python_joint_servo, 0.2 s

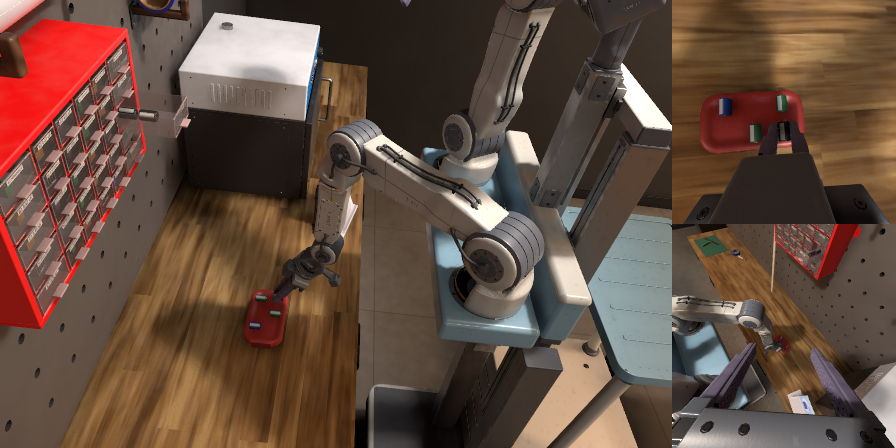R joints 59 -12 90 44 113 83, 508 -261 776, 42 54 -73, 79 -61 -1, 80. L joints -39 78 101 25 -27 15, 678 -73 57, 46 -11 -88, 0 -99 13, 17. Torso joints 960. Camera 581 851 1129, -2 -75 -66, -99 -6 10
right.servo_j([1.022, -0.211, 1.571, 0.765, 1.975, 1.455])
right.gripper.move(0.080)
left.servo_j([-0.675, 1.362, 1.766, 0.445, -0.477, 0.261])
left.gripper.move(0.017)
torso.move(0.960)

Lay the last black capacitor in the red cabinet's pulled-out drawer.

left.servo_j([-0.655, 1.215, 1.890, 0.426, -0.453, 0.213])
left.gripper.move(0.012)
